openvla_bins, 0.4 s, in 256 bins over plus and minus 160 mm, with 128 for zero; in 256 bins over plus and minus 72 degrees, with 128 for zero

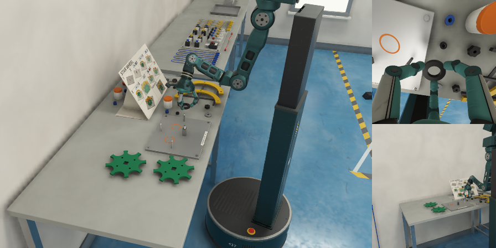R -3 -104 1904, 1 82 57, 50 -49 71, 46, tips 0 -31 152, 27 16 152, -27 16 152. Base. Camera 1053, 2 -83 -56

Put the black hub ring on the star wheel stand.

111 153 61 128 133 132 54 128 128 128 128 128 128 128 128 128 128 128 128
